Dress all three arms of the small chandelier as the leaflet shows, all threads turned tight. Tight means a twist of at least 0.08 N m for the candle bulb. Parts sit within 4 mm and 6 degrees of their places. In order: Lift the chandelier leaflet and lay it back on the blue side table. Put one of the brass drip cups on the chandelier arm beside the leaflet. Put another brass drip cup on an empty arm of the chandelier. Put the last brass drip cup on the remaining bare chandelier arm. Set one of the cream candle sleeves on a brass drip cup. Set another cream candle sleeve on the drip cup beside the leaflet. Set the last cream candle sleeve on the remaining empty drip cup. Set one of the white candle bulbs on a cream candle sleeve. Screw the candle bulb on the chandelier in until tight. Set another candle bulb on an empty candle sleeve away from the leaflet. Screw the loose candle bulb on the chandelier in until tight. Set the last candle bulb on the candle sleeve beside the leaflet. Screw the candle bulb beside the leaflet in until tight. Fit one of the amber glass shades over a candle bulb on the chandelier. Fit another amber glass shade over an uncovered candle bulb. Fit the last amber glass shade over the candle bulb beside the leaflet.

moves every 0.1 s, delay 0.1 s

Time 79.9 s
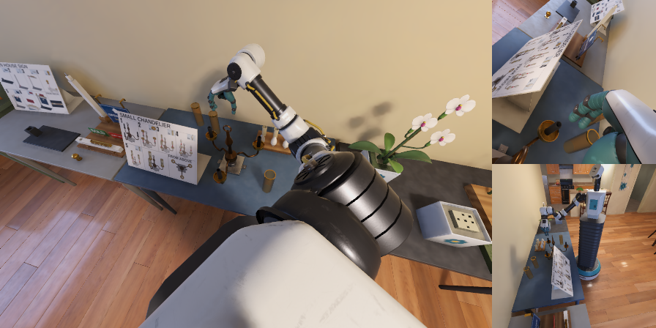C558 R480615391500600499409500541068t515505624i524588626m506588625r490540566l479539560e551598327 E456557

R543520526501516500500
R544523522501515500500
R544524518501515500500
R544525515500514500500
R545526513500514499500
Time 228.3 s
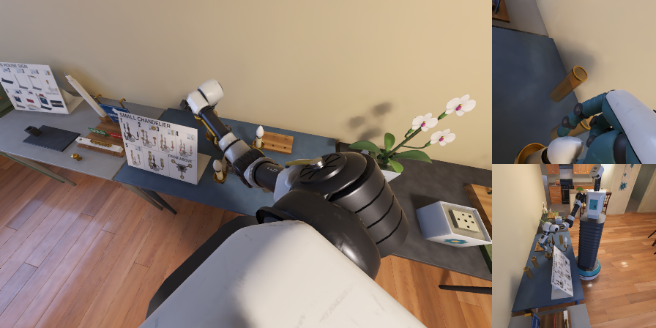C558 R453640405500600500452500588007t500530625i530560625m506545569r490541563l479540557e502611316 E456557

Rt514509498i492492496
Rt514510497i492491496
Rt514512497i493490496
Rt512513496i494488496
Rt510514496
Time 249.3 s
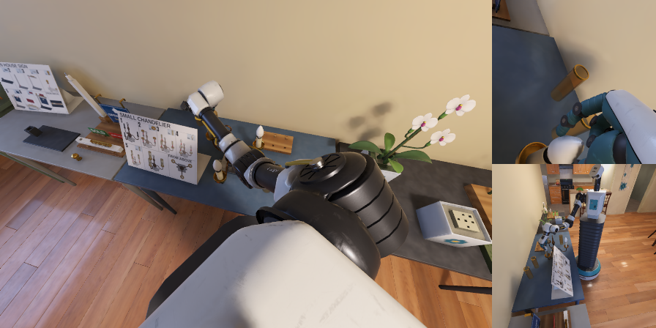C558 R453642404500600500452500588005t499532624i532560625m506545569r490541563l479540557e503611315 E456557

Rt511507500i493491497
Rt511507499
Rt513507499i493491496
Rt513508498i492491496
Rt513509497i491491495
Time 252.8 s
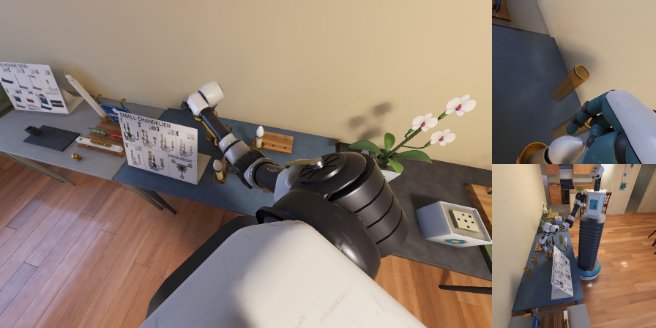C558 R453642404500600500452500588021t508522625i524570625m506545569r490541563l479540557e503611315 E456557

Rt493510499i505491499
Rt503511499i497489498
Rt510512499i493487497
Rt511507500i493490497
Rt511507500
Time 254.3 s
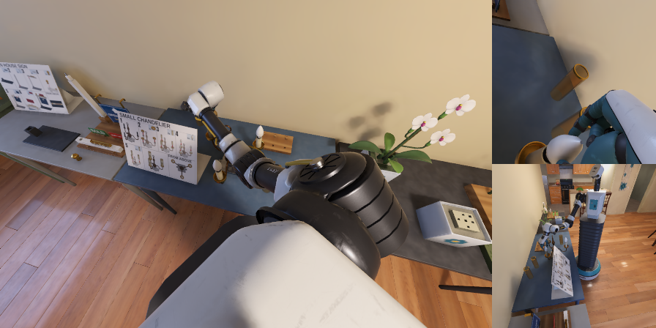C558 R453642404500600500452500588017t516523624i515567625m506545569r490541563l479540557e502611315 E456557

Rt498497500i502503500
Rt491499500i509500500
Rt484504500i515496500
Rt483509500i516492500
R500498499t490510500i509492500
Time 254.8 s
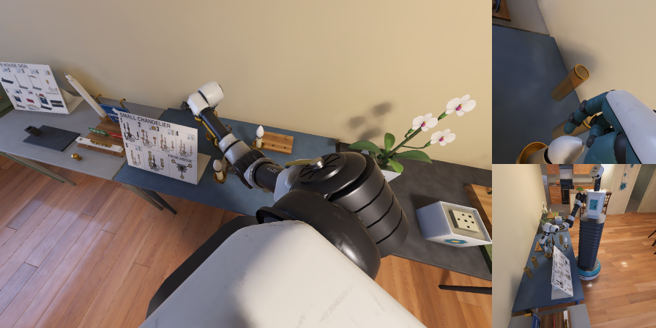C558 R453642404500600500452500588019t504523625i528568625m506545569r490541563l479540557e503611315 E456557

Rt500511500i500490499
Rt508512499i494488497
Rt510512498i492488496
Rt511507499i493491497
Rt511507500
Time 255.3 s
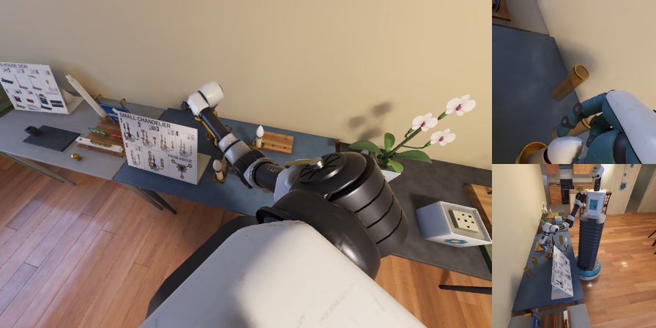C558 R453642404500600500452500588005t499532624i531560625m506545569r490541563l479540557e502611315 E456557

Rt512507499i493492496
Rt513508498i493492496
Rt514509497i492491496
Rt513511497i492490496
Rt513512496i493489496
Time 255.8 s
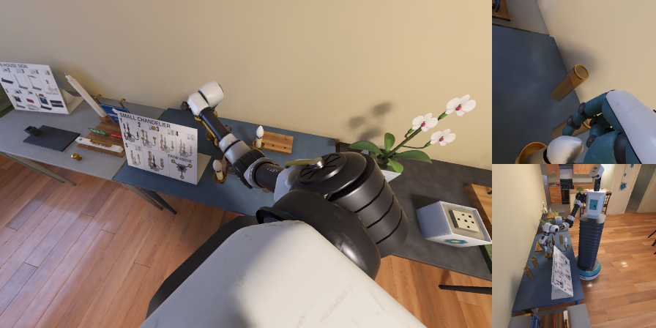C558 R453642404500600500452500588014t507526625i523564625m506545569r490541563l479540557e502611315 E456557

Rt511514496i495488496
Rt509515496
Rt503500500i498502500
Rt502497499i499505500
R499498498t500497500i500505500
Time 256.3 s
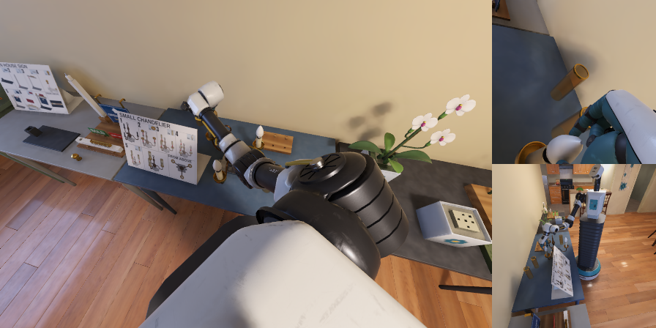C558 R453642404500600500452500588018t516523625i515567625m506545569r490541563l479540557e502611315 E456557

Rt494498500i506502500
Rt486502500i514498500
Rt482507500i517493500
Rt487510500i512492500
Rt496510500i503491499
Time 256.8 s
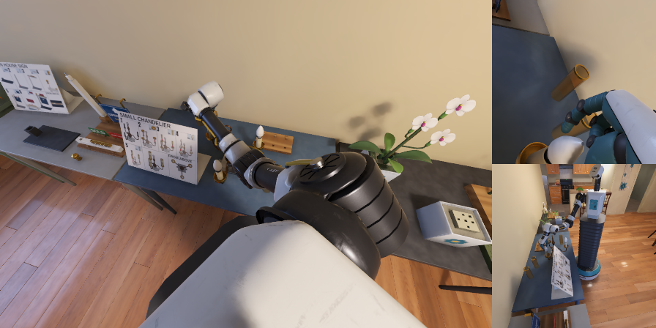C558 R453642404500600500452500588016t500525625i531566625m506545569r490541563l479540557e503611315 E456557

Rt505512499i496489498
Rt510512499i493487497
Rt511507500i493490498
Rt511507500i493491497
Rt512507499i493492496
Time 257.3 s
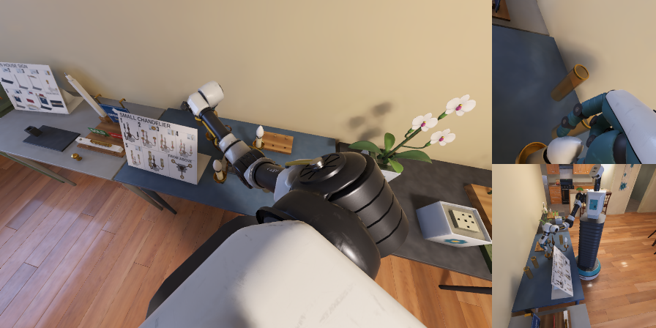C558 R453642404500600500452500588007t501531625i530560626m506545569r490541563l479540557e503611315 E456557

Rt512508498i493492496
Rt513509497i492491496
Rt513510497i492491496
Rt514511497i493490496
Rt514512497i494489496
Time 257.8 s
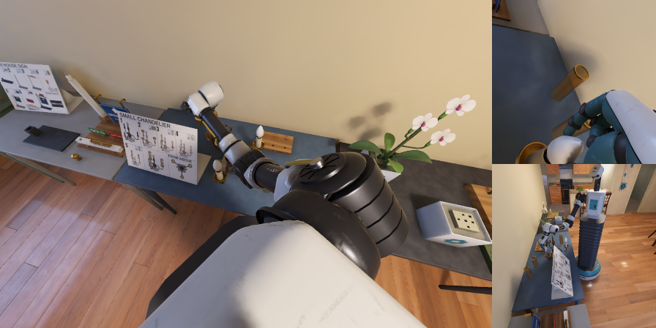C558 R453642404500600500452500588014t507526624i521565625m506545569r490541563l479540557e503611315 E456557

hold
Rt508499500i496501500
Rt507497500i497504500
Rt506496500i498505500
Rt499497500i503504500
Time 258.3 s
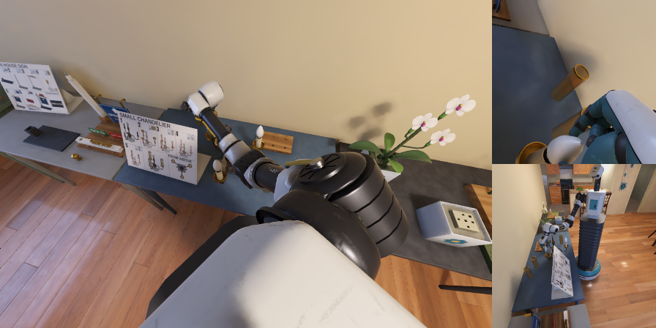C558 R453642404500600500452500588020t516522624i515569625m506545569r490541563l479540557e503611315 E456557

R500499499t489500500i510500500
Rt483505500i516495500
Rt484509500i515492500
Rt492510500i508491500
Rt502511499i499490498
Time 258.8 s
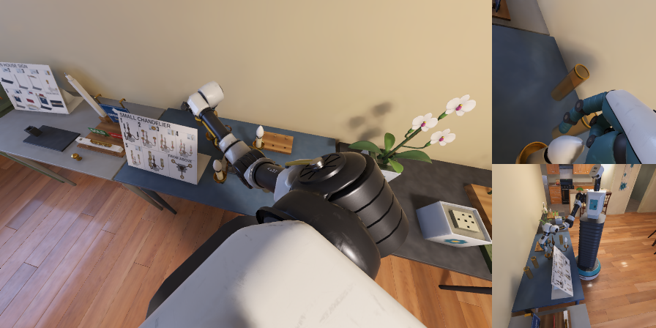C558 R453642404500600500452500588013t498526625i533565625m506545569r490541563l479540557e503611315 E456557

Rt509513499i493488497
Rt510512498i492488496
Rt511507499i493490497
Rt511507499i493491497
Rt513507499i493491496
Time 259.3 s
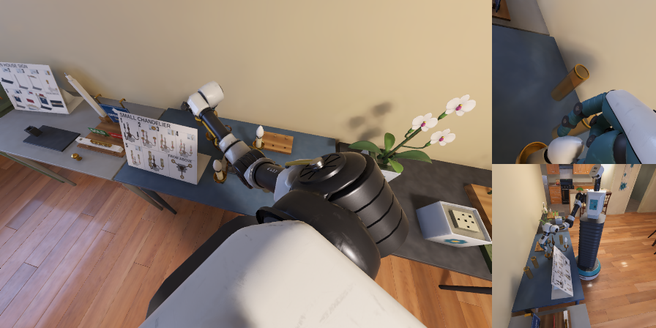C558 R453642404500600500452500588006t500532624i531560625m506545569r490541563l479540557e503611315 E456557

Rt514507498i492492496
Rt516507498i492492496
Rt517508498i492491496
Rt517509498i492490497
Rt515510498
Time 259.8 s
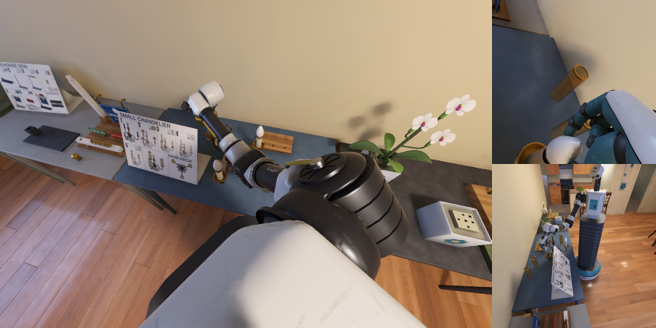C558 R453642405500600500452500588011t504529623i521564625m506545569r490541563l479540557e503611315 E456557

Rt514511498i497489497
Rt510505499i499494498
Rt509497500i499503500
Rt509492501i499507501
Rt507493501
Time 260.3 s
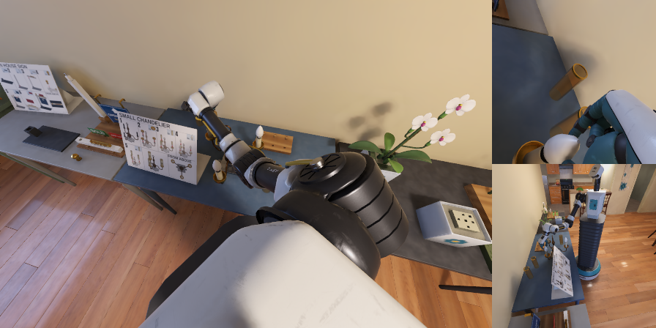C558 R453642404500600500452500588018t514524624i515568625m506545570r490541563l479540557e502611315 E456557

hold
Rt499499500i500501500
Ri501501500
Rt501500500i500501500
Rt500501500i500501500m500500502r500500501l500500501
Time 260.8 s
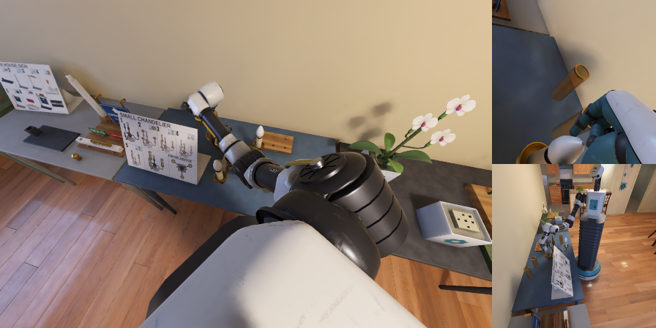C558 R453642404500600500452500588022t516520624i515571626m506545569r490541563l479540557e503611315 E456557

Rt499501500i500501500r500499503l500500502
Rm500500502r500500502
R499495498m500500502r500500502
R500489498l500499501
R500481499
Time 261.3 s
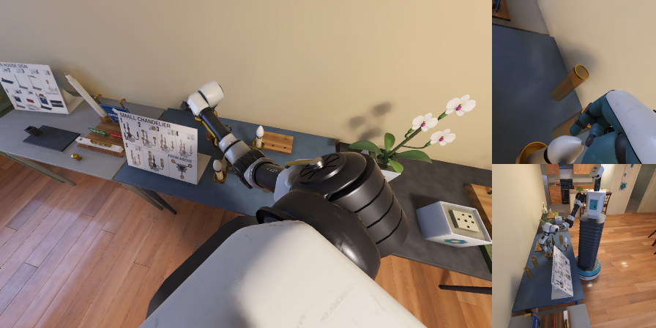C558 R453641404500600500452500588022t515521624i515572626m506544573r490540566l478540559e502611315 E456557

R500474499m500499501
R500473499
R500477498m500499501
R500485498m500500501
hold
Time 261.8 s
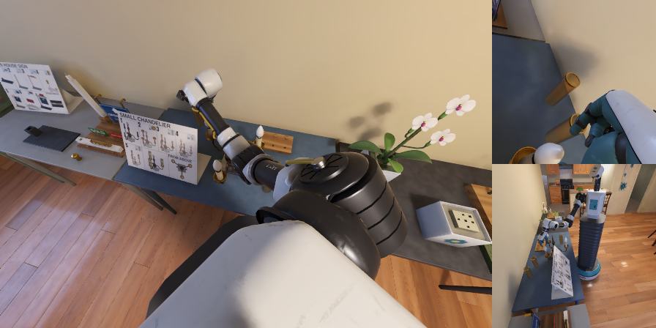C558 R453630404500600500452500588021t515521624i515572626m506543574r490540566l478539560e502609317 E456557

hold
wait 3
Rt500496501i500505501m500500503
Rt500487502i501514502m499503520
Rt500477501i503522501m498523542
Rt500474498i507523498m497555544
